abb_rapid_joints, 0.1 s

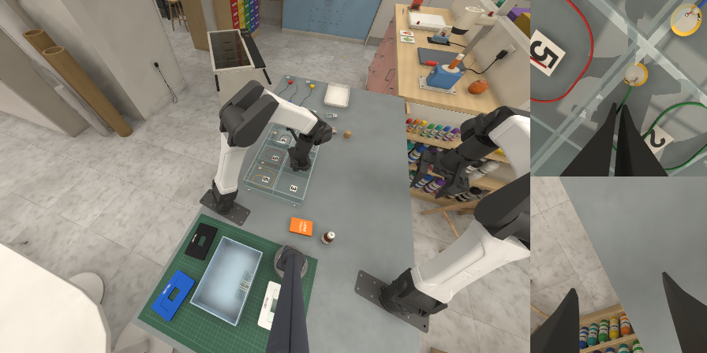R joints 0 27 72 83 88 2, 399 -293 117, -4 3 -100, 4 100 3, 75. L joints 32 20 106 59 93 -111, 374 162 17, -4 9 -100, 59 -80 -9, 6. Camera -99 34 632, 47 26 -84, 49 -87 0
T_ROB_R: MoveAbsJ [0.0,27.0,72.3,82.7,88.4,2.1], vmax, fine, tool0;
T_ROB_R: g_MoveTo 75.0;
T_ROB_L: MoveAbsJ [32.1,19.6,106.2,58.6,93.1,-111.5], vmax, fine, tool0;
T_ROB_L: g_MoveTo 5.8;

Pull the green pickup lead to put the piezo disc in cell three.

T_ROB_L: MoveAbsJ [32.1,19.6,106.3,58.4,93.1,-111.5], vmax, fine, tool0;
T_ROB_L: g_MoveTo 0.0;
